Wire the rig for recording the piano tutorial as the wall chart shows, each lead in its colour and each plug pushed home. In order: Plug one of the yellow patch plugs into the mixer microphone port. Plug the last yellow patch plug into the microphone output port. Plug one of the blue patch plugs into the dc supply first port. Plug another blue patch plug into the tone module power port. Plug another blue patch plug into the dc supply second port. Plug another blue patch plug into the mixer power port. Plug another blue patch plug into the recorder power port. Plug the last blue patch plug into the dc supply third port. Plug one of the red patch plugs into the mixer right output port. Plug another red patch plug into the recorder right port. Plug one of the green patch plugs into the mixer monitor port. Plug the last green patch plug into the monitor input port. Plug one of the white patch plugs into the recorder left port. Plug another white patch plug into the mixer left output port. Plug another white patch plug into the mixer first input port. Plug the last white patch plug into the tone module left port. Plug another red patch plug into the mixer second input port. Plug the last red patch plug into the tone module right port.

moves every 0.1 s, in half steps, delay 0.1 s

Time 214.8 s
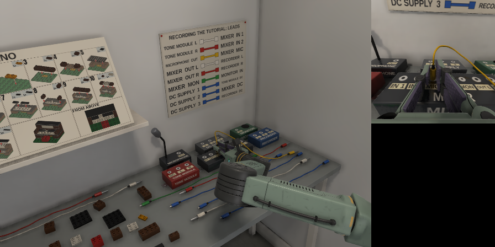C526 R527657513447509584585498553013e525609389

R500504500498500499500
hold
hold
hold
hold
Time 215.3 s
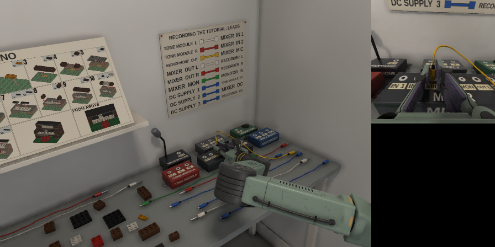C526 R527657513447509584585498553013e525609389

R499502497496500498500
R501500498497500497510
R501500498496500498507
R501500498498500499500
hold
hold
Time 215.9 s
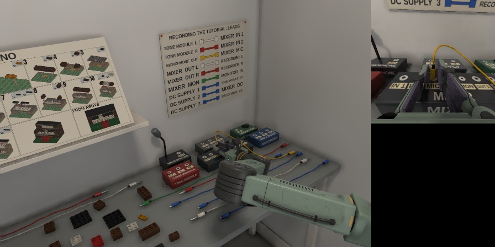C526 R527657512447511584585498553020e525608388

R504498495
R507492488
R515482476
R521468465
R529446458
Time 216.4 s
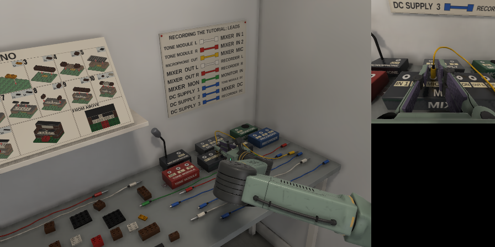C526 R530655508447512584585498553020e524606387

R530426454500498500500
R538414457498496495500
R544414467497492488500e504460476
R555428484493484475500e508476506
R565450499490476461500e514504545
